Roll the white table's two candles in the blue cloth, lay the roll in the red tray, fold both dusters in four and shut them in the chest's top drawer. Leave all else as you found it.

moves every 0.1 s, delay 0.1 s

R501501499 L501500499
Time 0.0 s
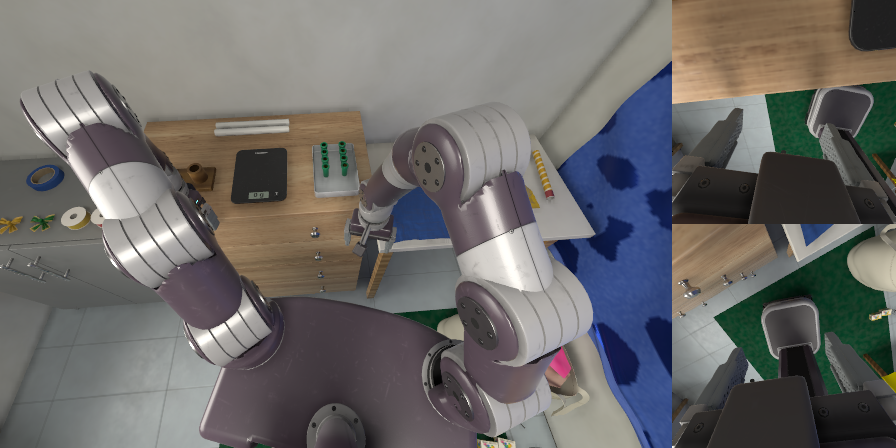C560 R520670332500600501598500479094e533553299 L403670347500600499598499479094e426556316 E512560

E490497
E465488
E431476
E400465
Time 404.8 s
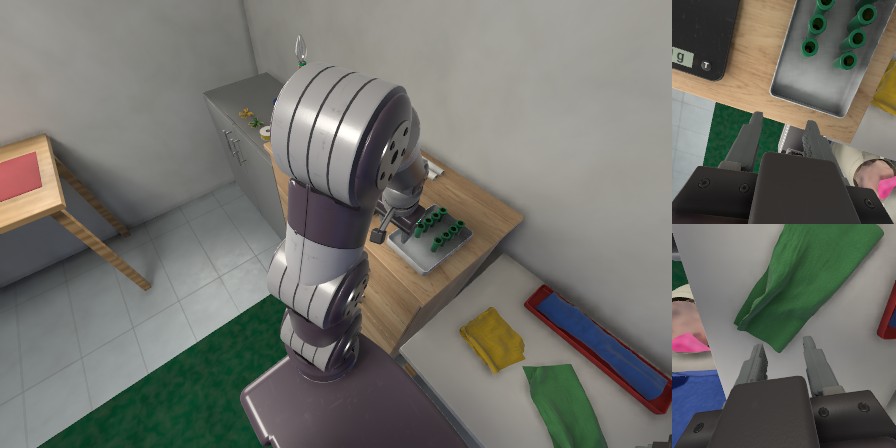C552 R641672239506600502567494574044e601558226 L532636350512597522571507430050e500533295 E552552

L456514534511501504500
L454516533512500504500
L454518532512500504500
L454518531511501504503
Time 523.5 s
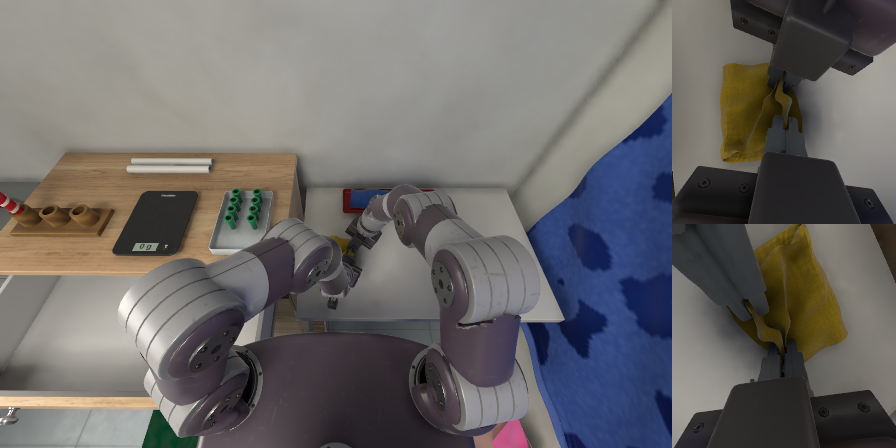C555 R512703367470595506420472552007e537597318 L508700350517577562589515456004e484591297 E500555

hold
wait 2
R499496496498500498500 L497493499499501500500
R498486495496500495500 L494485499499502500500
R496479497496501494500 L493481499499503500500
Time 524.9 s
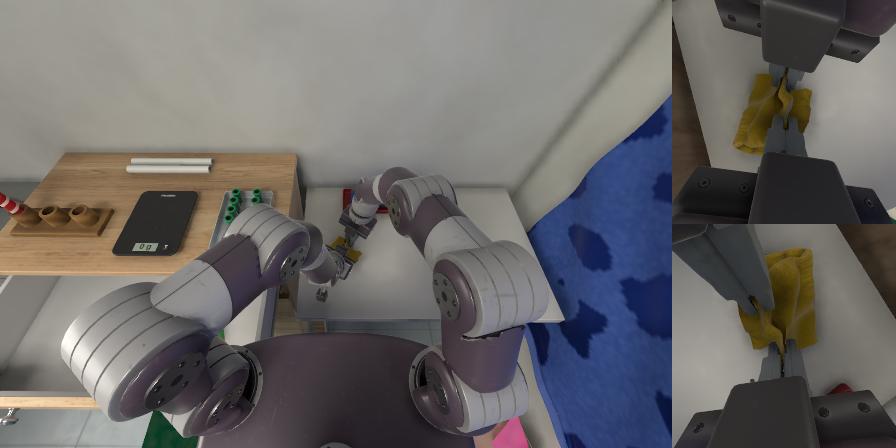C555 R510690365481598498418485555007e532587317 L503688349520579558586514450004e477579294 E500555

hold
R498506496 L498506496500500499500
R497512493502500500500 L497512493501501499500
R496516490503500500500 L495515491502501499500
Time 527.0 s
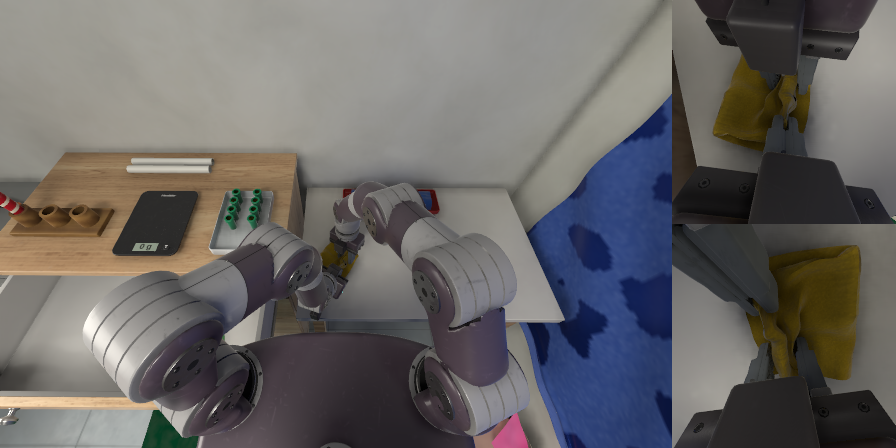C555 R508703357502600492417506555043e523594319 L500700342523576561586513451004e478590294 E500555

R507502494500500500500
R505503495502500503500
R502503497503500505500
R501503498
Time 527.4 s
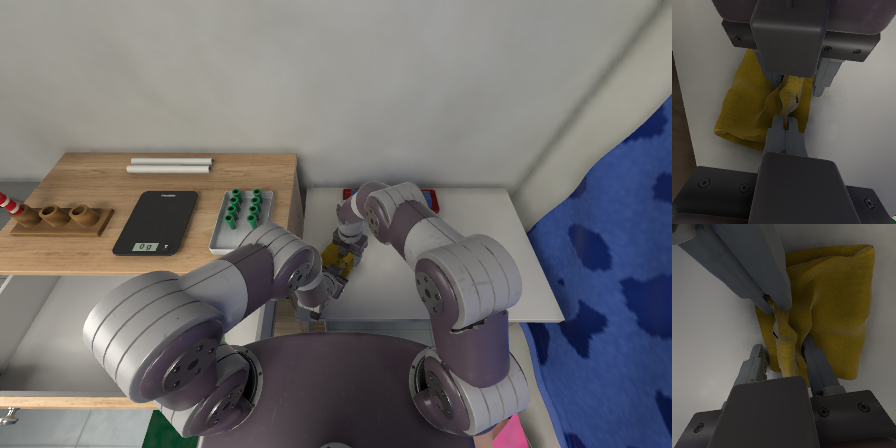C555 R510703356500600494416503555046e525593318 L500700342523576561586513451004e477590294 E500555

hold
hold
R500502499501499501500
R500505499504499504500
R500506499507500506500
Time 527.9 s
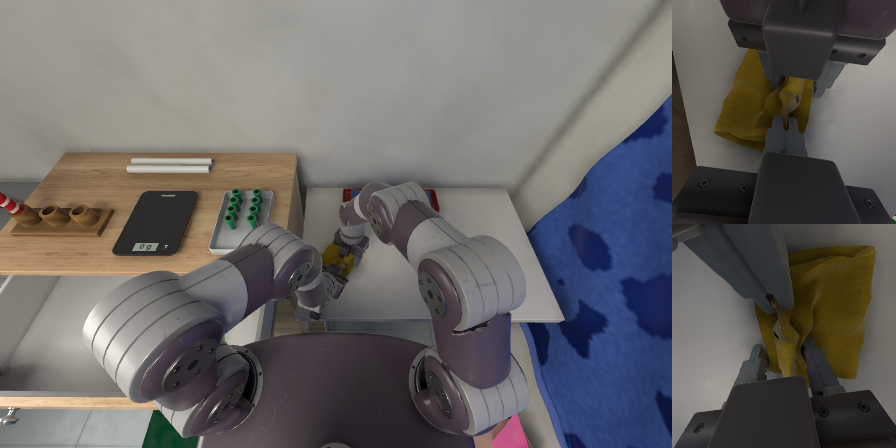C555 R510703356498600496416500554045e526592317 L500700342523576561586513451004e477590294 E500555

hold
R500504499502500502493 L500502499
R499504500
R498504500500500501491
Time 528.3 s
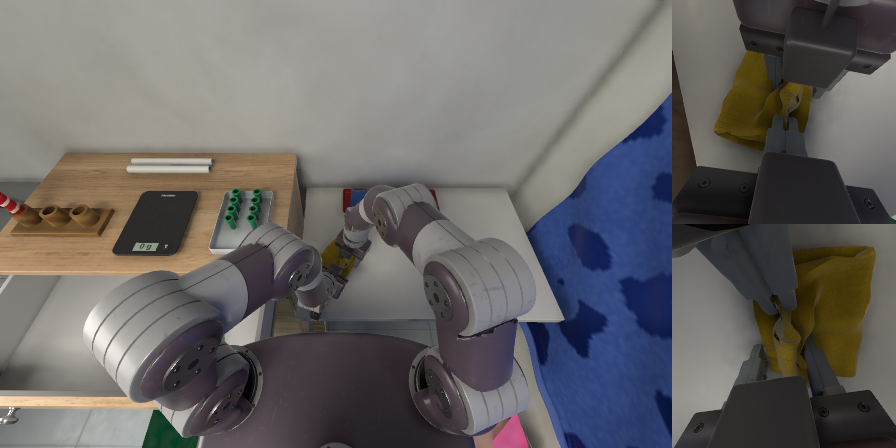C555 R509704356492600503416492554039e527591316 L500700343523576561586514451004e477590295 E500555

R498504500500500501500
R498504500501500502497
R497504501
R497504501501500502494
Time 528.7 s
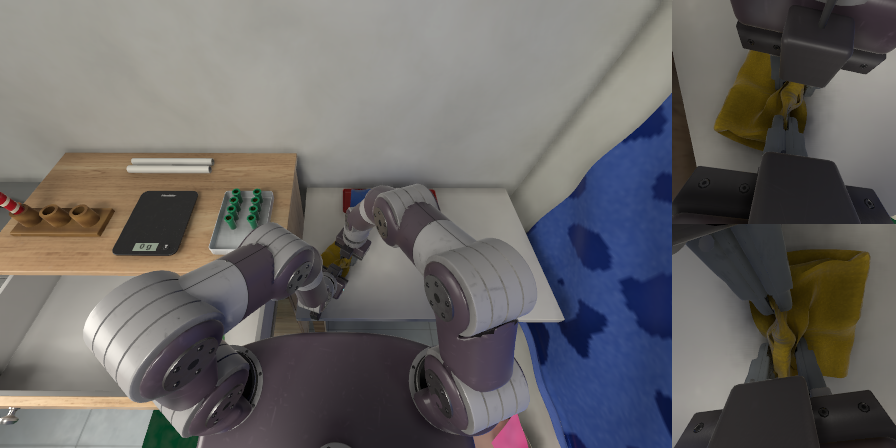C555 R509704357490599504417490554029e527591316 L500700343523576561586514451004e477590295 E500555

R496504501
R497504501501500502495
R496504501502500503500
R497504501502500504500
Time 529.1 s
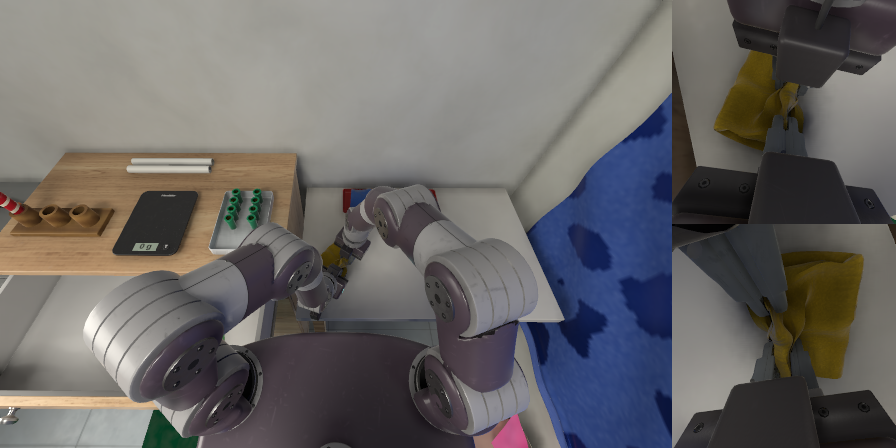C555 R508704357488599505417487554019e528591315 L500700343523576561586514451004e477590295 E500555

hold
hold
hold
R497505501501500503495
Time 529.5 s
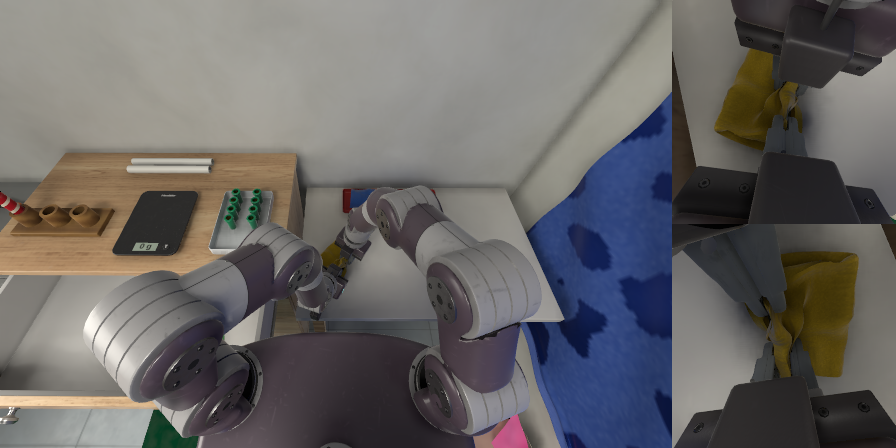C555 R507704358486599507417485554019e528591315 L499700343523576561586514451004e477590295 E500555

R496504502502500504490
R496504502503500505496
R496504502503500505494
R496504502503500505494
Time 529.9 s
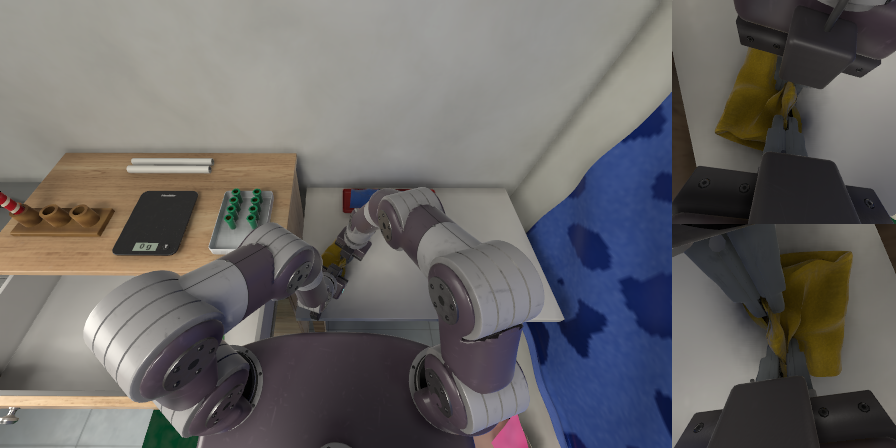C555 R507704358482598509418481554012e529592314 L499700343523576561586514451004e477590295 E500555

R496504502503500505500
R496504502
hold
hold
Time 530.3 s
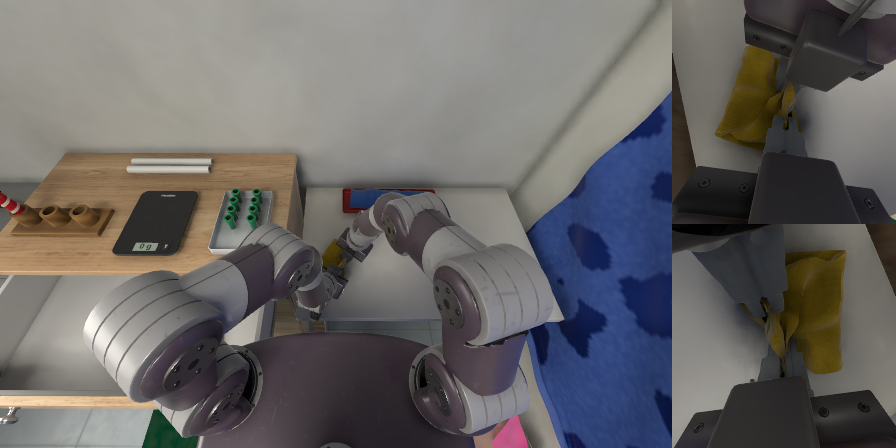C555 R506703358478597512419475553008e530592313 L499700343523576561586514451004e477590295 E500555

hold
hold
R497495502499500500500 L499494501499502501500
R498486503497501498500 L499486502498503501500
R500479502496502497500 L499481502498503501500
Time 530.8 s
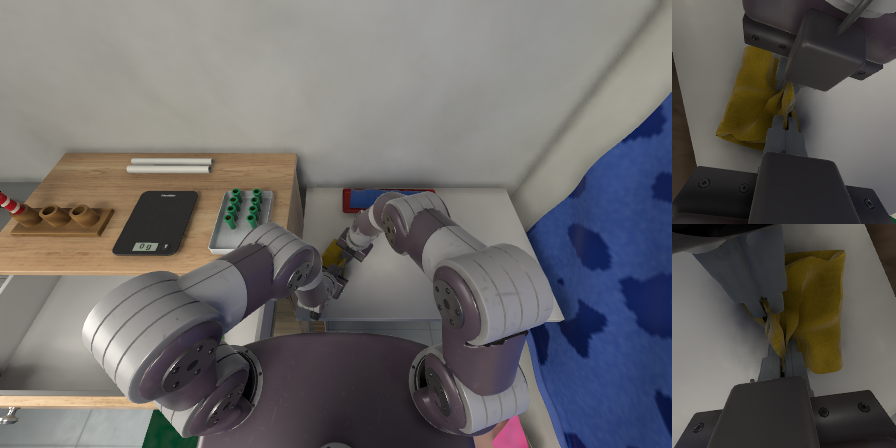C555 R506703358478597511419476553008e530591313 L499699342523576561585514450004e477589295 E500555

R502478500495502497500 L499481501498503501500
R503478499495502497500 L500481500498503502500
R502479500496502497500 L500483501498503502500
R501487500 L500491500
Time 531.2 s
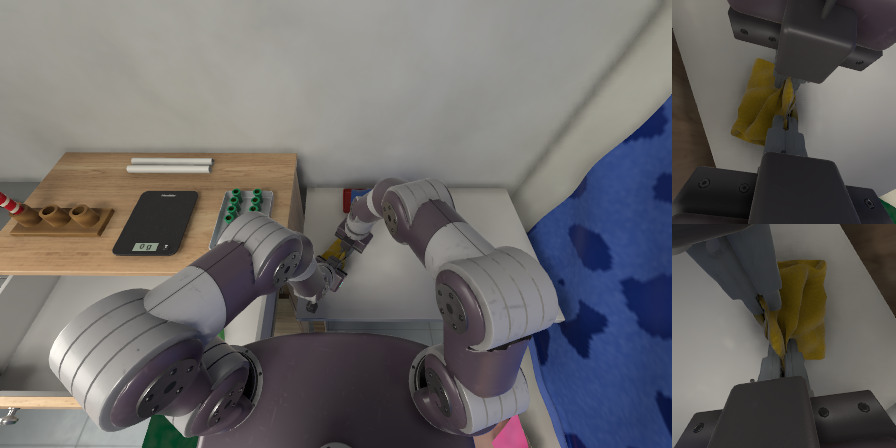C555 R507693358483598505420483557008e530584313 L499691343525578557583514446004e474580293 E500555

L500498500
R500501500499500500500
hold
hold
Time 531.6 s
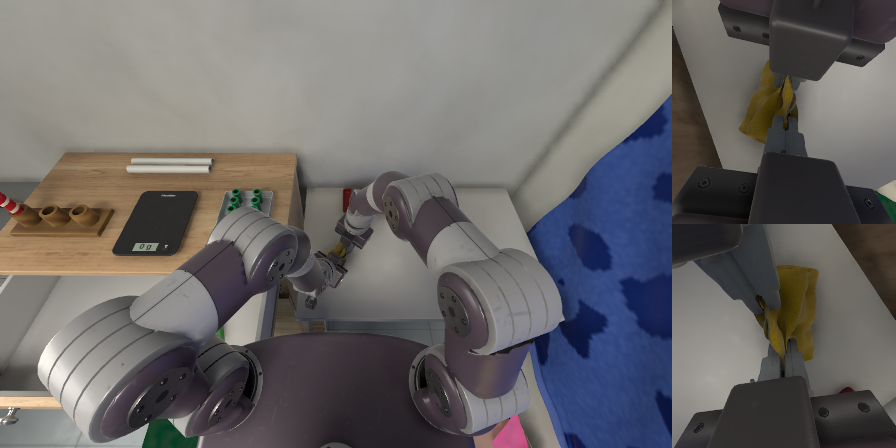C555 R507690359485599503420486558008e530582313 L499688343525579556582514444004e473578292 E500555

R505484498498502503500 L504485499498501503500
R509468497497503506500 L507470499496503507500
R511461497496505508500 L509464498494505508500
R510462496496506507500 L507465498494506508500
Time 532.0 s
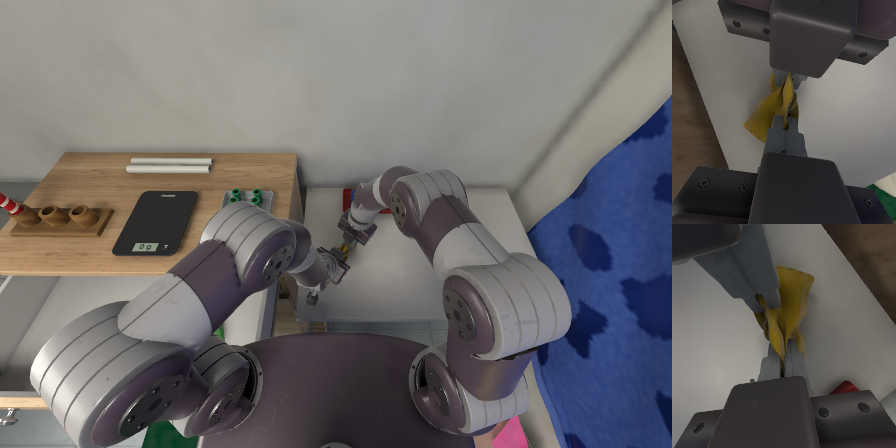C555 R509683358481598501422484560008e533578311 L501682343522581554580516443004e473571290 E500555

R507464496496507506500 L504467498495507506500
R504466495496508505500 L500469497495508505500
R502467492496511505500 L496470496496511505500
R500467489496514504500 L493471495496514505500
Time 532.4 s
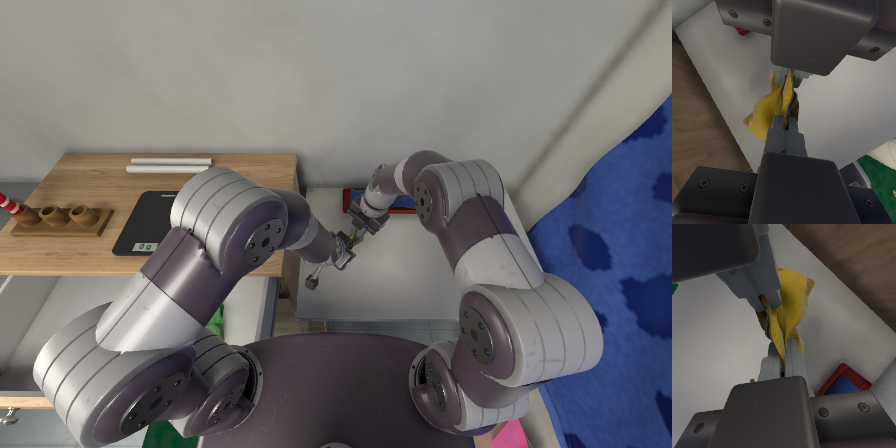C555 R512668357472596498430480569008e538568306 L503667343519587545573518434004e472556289 E500555

R499468487496516504500 L491472493496516505500
R499470485496518504500 L490474492497518504500
R499474485497519503500e504476477 L491478493498519503500
R499478485499518502500e503476477 L491481493498519503500e484492485
